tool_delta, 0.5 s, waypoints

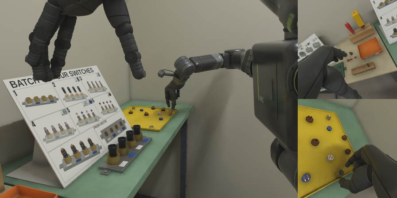R 101 289 1121, 0 100 0, -34 0 94, 17, tips 15 24 124, 15 69 125, 7 43 74, -10 40 66, -21 39 59. L -72 31 315, 0 100 0, 99 0 -13, 96, tips 15 12 123, 21 -106 124, 4 -106 125, -13 -107 122, -28 -104 102. Base. Camera 343, 0 22 98, 100 2 0

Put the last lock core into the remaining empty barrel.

R503502523500500500501t500500500i500500500m500500500r500500500l500500500 L500500500500500500500 B500500500
